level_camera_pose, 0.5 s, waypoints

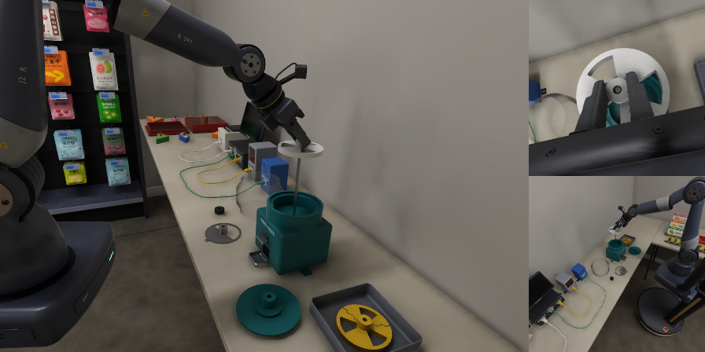R 98 190 692, 61 73 30, 43 1 -90, 23. Camera 518, 2 39 92, 100 -5 0
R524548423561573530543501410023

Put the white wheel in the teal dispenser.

R524577423561573530543501410017
